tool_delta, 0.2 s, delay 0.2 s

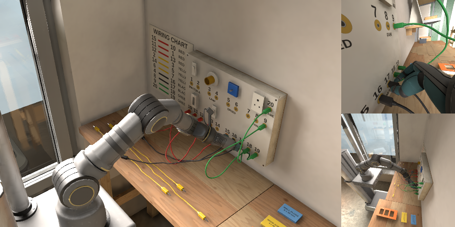R 245 862 1043, 61 62 50, 63 0 -78, 3, tips 10 29 104, 13 51 106, 6 37 53. Base. Camera 993, 0 57 82, 100 0 0

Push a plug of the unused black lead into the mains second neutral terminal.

R502499488500500500509t501493500i499504500m500499503
